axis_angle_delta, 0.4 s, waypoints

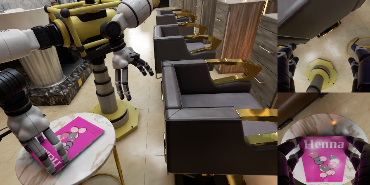R 617 -634 91, 0 0 -100, -98 -20 0, 169, tips 29 -96 235, 29 99 234, -29 99 234, -29 -98 234. L 574 -65 155, 20 22 -95, 19 -96 -19, 202, tips 29 117 234, 29 -117 234, -29 -117 235, -29 117 235. Camera 1274 -616 662, -66 52 -54, 67 74 -10

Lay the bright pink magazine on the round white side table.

right position: 0.0 0.0 0.1; rotation: 0.40 -0.13 0.91 0.7; gripper: 15.5; thumb: 0.0 3.4 0.1; index: 0.0 -5.4 0.1; middle: 0.0 -5.4 0.1; ring: 0.0 5.3 0.0
left position: 0.5 3.3 -0.2; rotation: 0.42 0.31 0.85 1.0; gripper: 20.2; thumb: 0.0 0.0 0.0; index: 0.0 0.0 0.0; middle: 0.0 0.1 -0.1; ring: 0.0 0.0 -0.1
